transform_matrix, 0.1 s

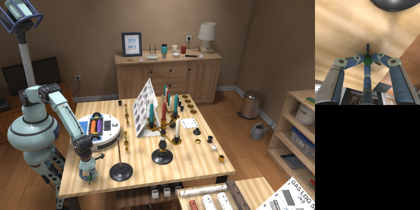R 368 -521 22, 0 1 -100, -12 -99 -1, 23, tips 0 -18 147, 18 10 148, -18 10 148. Base. Camera 560 -1471 1080, 17 83 -53, 98 -19 2
matrix: 0.993 -0.122 -0.001 0.368 -0.122 -0.992 0.014 -0.521 -0.003 -0.014 -1.000 0.022; gripper: 0.023; thumb: 0.000 -0.018 0.147; index: 0.018 0.010 0.148; middle: -0.018 0.010 0.148
base: 0.000 0.000 0.000

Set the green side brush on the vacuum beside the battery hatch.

gripper: 0.005; thumb: 0.000 -0.016 0.147; index: 0.013 0.008 0.147; middle: -0.014 0.008 0.147
